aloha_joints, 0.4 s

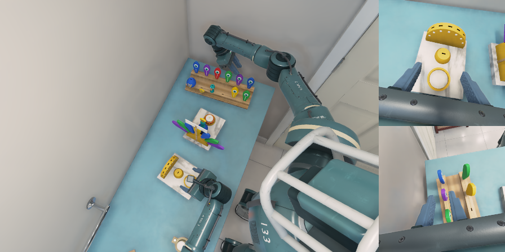R joints 61 56 -64 46 67 -114 -19, 380 -567 152, -59 -3 -81, -8 100 1, 28. L joints 40 13 -90 108 0 -88 -98, 379 -45 75, 65 -12 -75, -19 -98 -1, 78. Torso joints 488. Base. Camera 253 124 1163, 19 -32 -93, -91 -42 -4
[0.704, 0.228, -1.574, 1.878, -0.004, -1.531, -1.714, 0.71, 1.057, 0.976, -1.113, 0.799, 1.177, -1.994, -0.325, 0.25, 0.488, 0.000, 0.000, 0.000]

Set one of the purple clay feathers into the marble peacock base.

[0.696, 0.230, -1.582, 1.866, -0.014, -1.518, -1.708, 0.71, 1.052, 0.980, -1.109, 0.807, 1.178, -1.992, -0.319, 0.25, 0.488, 0.000, 0.000, 0.000]
